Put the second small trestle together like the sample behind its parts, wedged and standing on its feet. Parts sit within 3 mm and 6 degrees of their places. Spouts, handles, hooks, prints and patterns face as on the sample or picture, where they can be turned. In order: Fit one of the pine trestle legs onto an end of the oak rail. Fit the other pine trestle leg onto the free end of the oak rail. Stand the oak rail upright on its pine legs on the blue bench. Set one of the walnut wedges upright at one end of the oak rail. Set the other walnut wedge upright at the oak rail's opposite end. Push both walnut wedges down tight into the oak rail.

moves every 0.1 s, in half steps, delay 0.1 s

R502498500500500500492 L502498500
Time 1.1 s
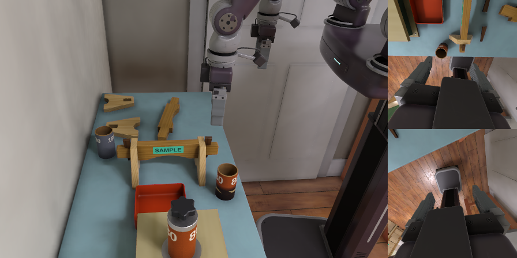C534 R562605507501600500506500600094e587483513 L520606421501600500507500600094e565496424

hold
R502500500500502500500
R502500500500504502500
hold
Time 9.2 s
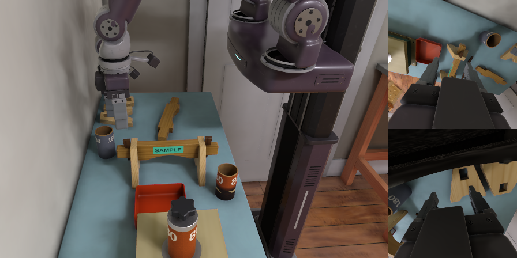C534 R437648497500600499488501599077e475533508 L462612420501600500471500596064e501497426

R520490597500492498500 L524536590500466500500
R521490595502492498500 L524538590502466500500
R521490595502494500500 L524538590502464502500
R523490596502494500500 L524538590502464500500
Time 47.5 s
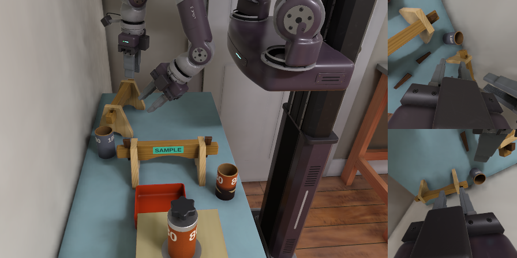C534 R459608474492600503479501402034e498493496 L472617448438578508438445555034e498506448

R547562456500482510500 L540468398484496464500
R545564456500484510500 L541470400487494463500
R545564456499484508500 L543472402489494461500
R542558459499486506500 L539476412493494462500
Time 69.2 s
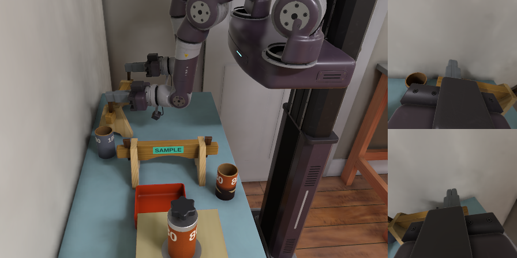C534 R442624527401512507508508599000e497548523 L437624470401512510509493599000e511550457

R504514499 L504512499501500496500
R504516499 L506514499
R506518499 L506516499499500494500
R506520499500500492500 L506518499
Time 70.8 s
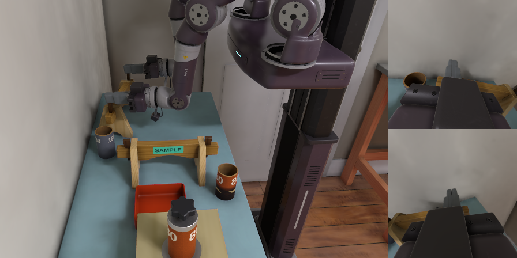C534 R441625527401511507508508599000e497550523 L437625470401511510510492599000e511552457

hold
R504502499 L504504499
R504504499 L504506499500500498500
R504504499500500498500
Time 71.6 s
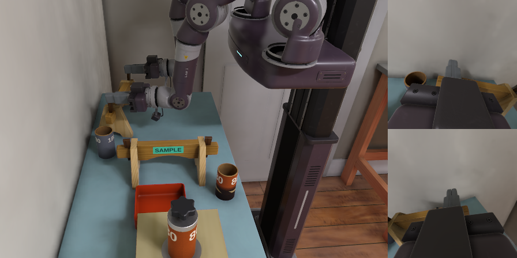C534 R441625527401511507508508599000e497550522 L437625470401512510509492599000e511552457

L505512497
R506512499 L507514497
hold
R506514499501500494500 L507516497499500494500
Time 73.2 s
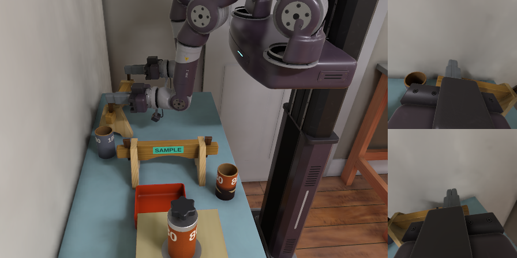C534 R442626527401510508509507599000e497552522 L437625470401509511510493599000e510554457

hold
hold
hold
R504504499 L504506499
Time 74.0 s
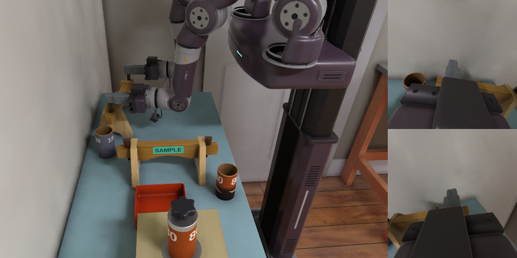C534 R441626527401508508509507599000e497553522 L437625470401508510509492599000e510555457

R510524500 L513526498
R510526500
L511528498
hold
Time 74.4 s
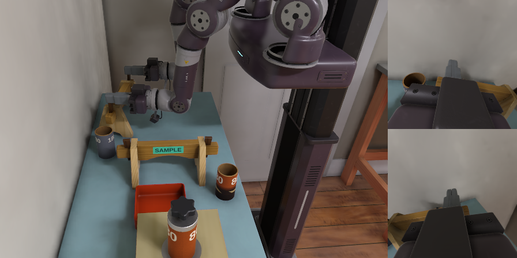C534 R441626527401506508509507599000e497554522 L437625470401506510510492599000e510556457

hold
R508524500 L506526499
R506526499 L506528499
R506526499 L504528499
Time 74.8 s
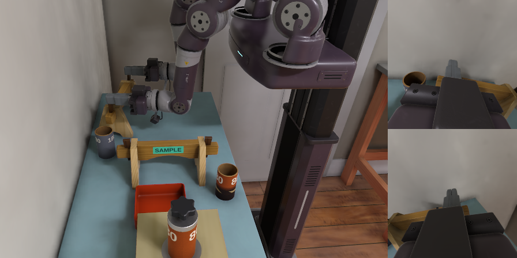C534 R441627527401506508509508599000e497555522 L437626470401506510510492599000e511557457

R504526501 L504530499
R502526500 L502530500
R502524500 L502528500
hold
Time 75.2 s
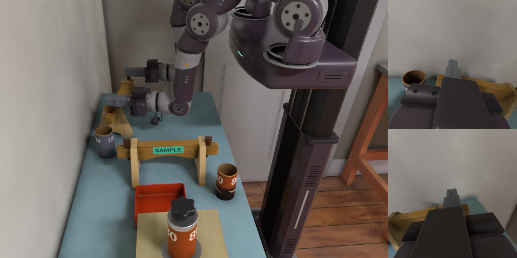C534 R441628527401507508509508599000e497556522 L437628470401507510510492599000e510558457

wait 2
R502520500 L504524499
R502522500
R502522498 L504526501
R502522498
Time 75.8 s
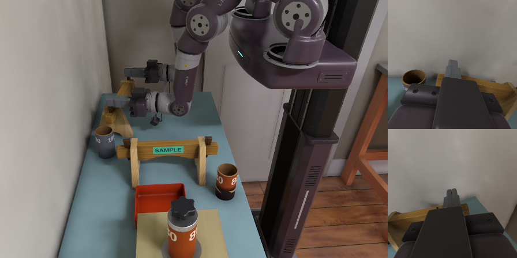C534 R441628527401507509509508599000e497556522 L437629470401507510510492599000e510559457

L504524501
hold
hold
R502522498 L502524500
L502522500
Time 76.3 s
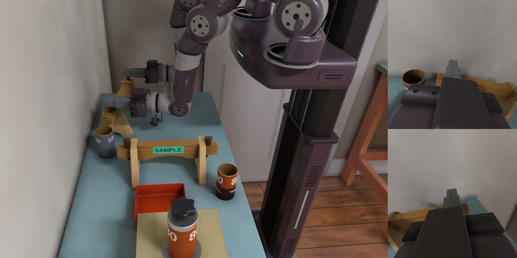C534 R441629527401507509509507599000e497556522 L437629470401506510509492599000e510559457

R502510498 L502512500
R502496498500498490540 L504498501498502489540
R508480500498498487540 L508482500498502487540
R514466499499500486540 L514466499499500486540
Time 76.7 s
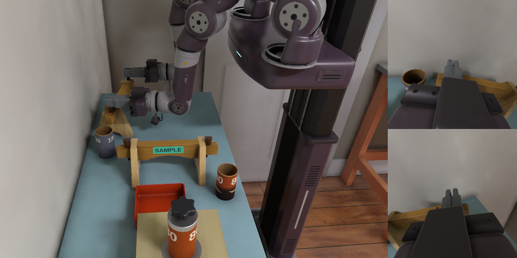C534 R441627527401512508509508599036e497551522 L437628470401512511510493599034e511554457

R527460497499500482540 L527460497499500482540
R536464494499498475540 L535464496499502475540
R538468495497498471519 L537470497497504471522
R538472495497498471500 L540474495498502469500
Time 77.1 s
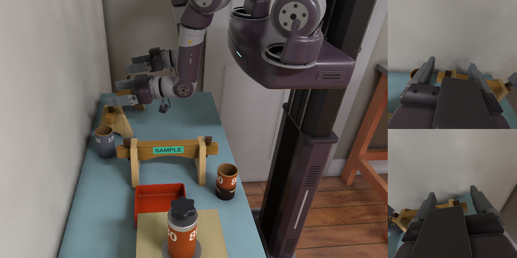C534 R448620527405530507509507599093e499534522 L444620470405529512510493599094e514536457

R538474495497498471500 L540474495498502469500
R537476497497498471500 L538474495497502471500
R535478496499498475500 L533478496499502475500
R529484497498498479500 L527482497498500479500
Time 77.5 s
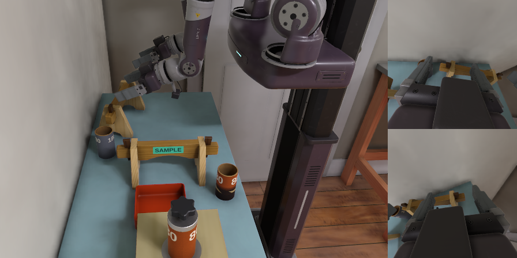C534 R456614526413549505509507599093e503517523 L452615469413548512510492599094e518520454

R514490499e500472502 L515490497498500487500
R504496499 L506496499
hold
hold
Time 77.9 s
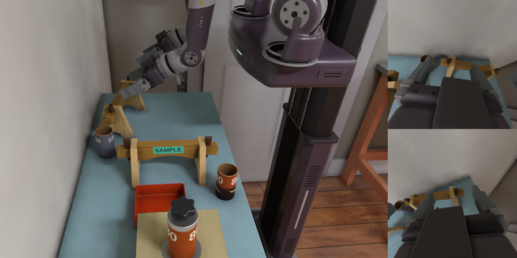C534 R458613525415553504509508599093e503514523 L454614469416553512509493599094e519516454

hold
hold
hold
hold
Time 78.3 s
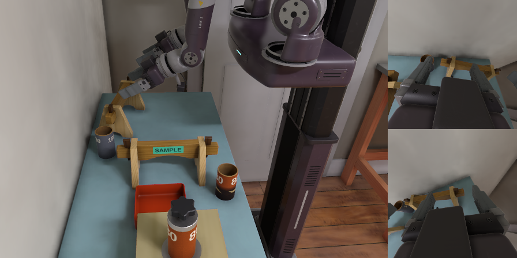C534 R457613525415553504509508599093e503514523 L454614469416553512509493599094e519516454

hold
hold
hold
hold
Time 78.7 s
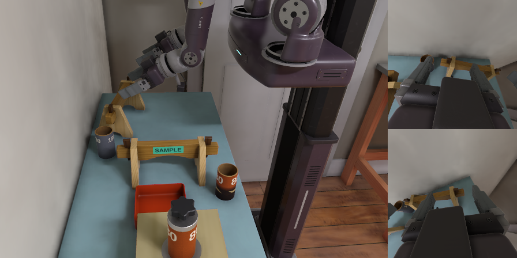C534 R457613525415553504509508599093e503514523 L454614469416553512509493599094e519516454

hold
hold
hold
hold
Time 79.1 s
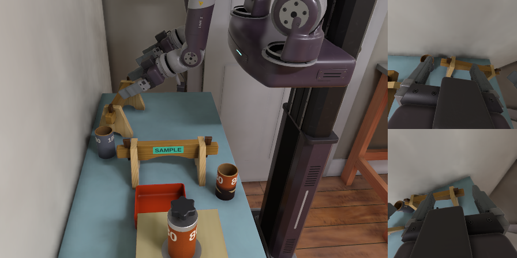C534 R457613525415553504509508599093e503514523 L454614469416553512509493599094e519516454

done
